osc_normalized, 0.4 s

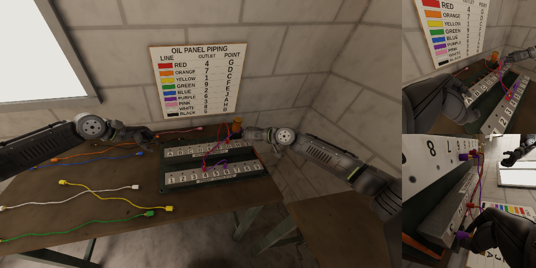R 649 -218 92, 76 -1 -65, 4 100 3, 4, tips 13 28 105, 13 52 106, 5 37 57, -8 35 50, -18 34 45. L 508 176 178, -23 -61 -76, -97 23 11, 17, tips 13 -19 104, 13 -60 106, 5 -37 63, -8 -33 56, -18 -33 50. Base. Head 0 42. Camera 138 0 571, 74 0 -67, 0 -100 0

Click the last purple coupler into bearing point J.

[0.006, 0.004, -0.003, 0.014, 0.357, 0.001, 1.00, 0.000, 0.000, 0.000, 0.000, 0.000, 0.000, 0.000, 0.000, 0.000, 0.000, 0.000, 0.000, 0.000, 0.000, 0.000, 0.000, 0.000, 0.000, 0.000, 0.000, 0.000, 0.57, 0.000, 0.000, 0.000, 0.000, 0.000, 0.000, 0.000, 0.000, 0.000, 0.000, 0.000, 0.000, 0.000, 0.000, 0.000, 0.000, 0.000, 0.000, 0.000, 0.000]
